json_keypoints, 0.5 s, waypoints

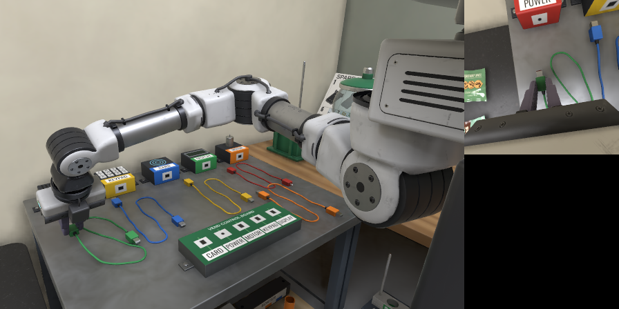R 737 295 885, 45 1 -89, 5 -100 2, 18. Base. Camera 75 409 1286, 72 -59 -36, -62 -78 3
{"arm": {"points": [682.8, 294.1, 992.2, 735.8, 314.0, 884.8, 737.8, 276.5, 885.4]}, "base": [0.0, 0.0, 0.000]}

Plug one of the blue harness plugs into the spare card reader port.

{"arm": {"points": [603.5, 301.6, 983.8, 655.1, 314.6, 875.8, 657.0, 294.7, 876.2]}}
